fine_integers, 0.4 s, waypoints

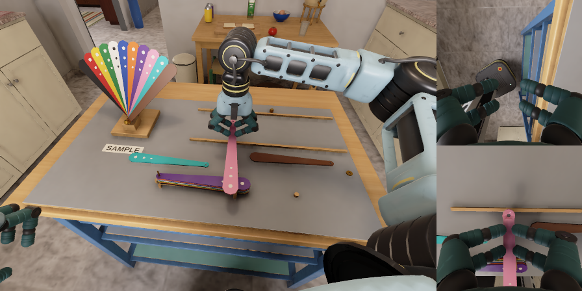R 466 -228 80, 0 -1 -100, -48 -88 1, 6, tips 19 -11 109, 19 11 109, -19 13 109, -19 -13 109. L 340 243 88, 0 0 -100, 85 -53 0, 28, tips 19 22 109, 19 -22 109, -19 -22 109, -19 22 109. Head -24 48. Camera 125 -32 458, 61 -28 -74, -41 -91 0
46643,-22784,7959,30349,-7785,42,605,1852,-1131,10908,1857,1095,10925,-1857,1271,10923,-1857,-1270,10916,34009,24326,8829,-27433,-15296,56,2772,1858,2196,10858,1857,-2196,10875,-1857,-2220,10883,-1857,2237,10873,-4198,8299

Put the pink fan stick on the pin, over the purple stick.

43960,-12654,7961,30901,5236,7,0,1852,-656,10578,1857,469,10476,-1857,563,10477,-1857,-552,10505,34004,24324,8819,-27436,-15297,57,2828,1858,2240,10848,1857,-2186,10867,-1857,-2199,10873,-1857,2206,10863,-4193,8299
